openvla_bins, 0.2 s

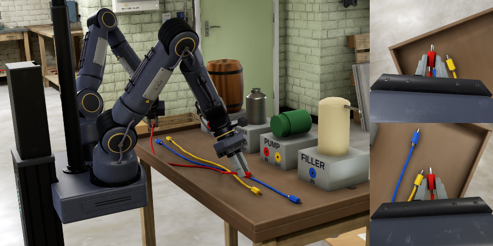R 185 155 1683, 43 90 -6, -60 23 -76, 18. L -137 5 2319, 4 68 73, 100 -4 -1, 18. Base. Camera 681, -5 -96 -26

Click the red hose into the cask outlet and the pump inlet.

131 119 159 127 101 120 0 148 124 131 129 155 134 0 128 128 128
